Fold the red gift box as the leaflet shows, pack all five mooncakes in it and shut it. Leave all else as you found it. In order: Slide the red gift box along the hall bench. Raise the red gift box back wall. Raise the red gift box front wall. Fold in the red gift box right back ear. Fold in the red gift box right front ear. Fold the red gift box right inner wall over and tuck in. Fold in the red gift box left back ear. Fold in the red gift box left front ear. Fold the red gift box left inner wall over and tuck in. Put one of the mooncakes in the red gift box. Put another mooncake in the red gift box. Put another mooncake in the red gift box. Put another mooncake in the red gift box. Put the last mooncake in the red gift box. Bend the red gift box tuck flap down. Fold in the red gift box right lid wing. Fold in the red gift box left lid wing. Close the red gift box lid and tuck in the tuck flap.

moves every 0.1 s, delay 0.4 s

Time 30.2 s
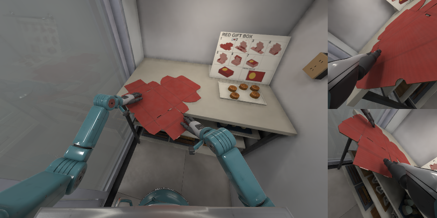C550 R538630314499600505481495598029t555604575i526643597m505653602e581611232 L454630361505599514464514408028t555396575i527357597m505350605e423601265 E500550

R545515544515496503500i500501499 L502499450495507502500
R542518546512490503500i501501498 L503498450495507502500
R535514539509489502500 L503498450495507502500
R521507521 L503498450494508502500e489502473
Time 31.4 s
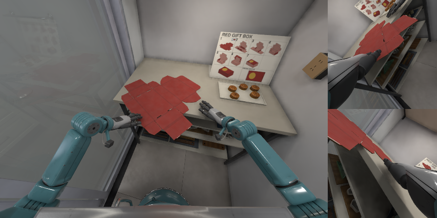C550 R566635343490594534472465589028t555604575i527641600m505653602e604600238 L456627318499600499445499416029t555396575i527357597m505347602e411605240 E500550

R496501507501498500500 L500514500
R488503523501495501500 L500507500
R481504535502492500500
R479503538503490498500
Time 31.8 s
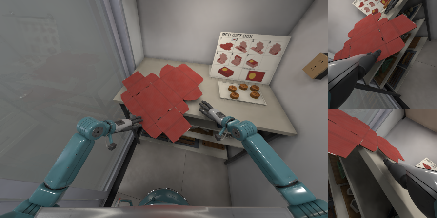C550 R566635343490594534472465589028t555604575i526641600m505653602e604600238 L456634318499600499445499416030t555396575i527357597m504346601e411606237 E500550

R478503537504490497500
R476502536505490496500i500502497 Lm501500500
R474501535505491495500
R473500534505493494500i500503496
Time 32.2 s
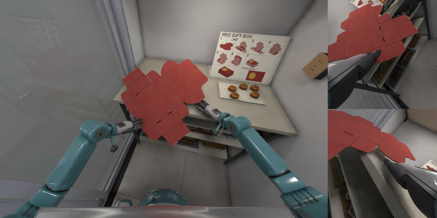C550 R561636352487593534466463587028t555604575i526641600m505653602e602599247 L456638318499600499445499416029t555396575i527357597m504347602e412606236 E500550

R476500527504495496500
R487500513502497498500i501503495
R497500503i501503496
hold
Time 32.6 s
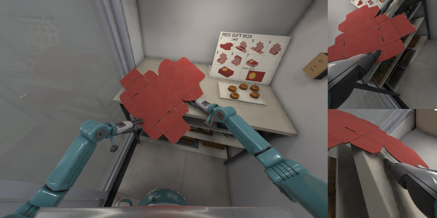C550 R551637367487591538452461578028t555604575i526641600m505653602e596595264 L456638318499600499445499416029t555396575i527357597m505347602e412606236 E500550

Ri500502497 Lm499500500
L500489506499501501500
L500466517496503503500
L502453529494504504500
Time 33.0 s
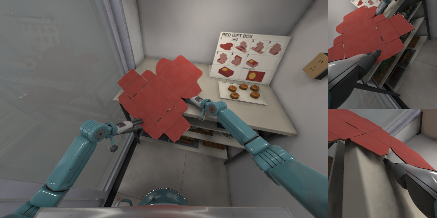C550 R545637374489591541446460574028t555604575i527641600m505653602e591593272 L456638318499600499445499416029t555396575i527357597m505347602e412606236 E500550

L505456540493504505500
L509466550492504505500
L513474557492504506500
L513484550495503505500
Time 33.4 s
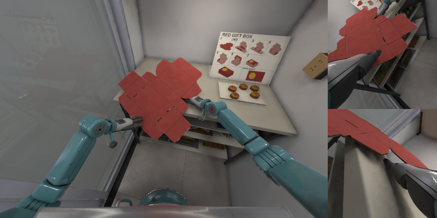C550 R545637374489590541446460574028t555604575i526641600m505653602e591593272 L455629322497600496443494418029t555396575i527357597m504347602e412603250 E500550

L508498528
Ri501503496 L502510510500500500500
Ri501503495 L500515503
L500515502
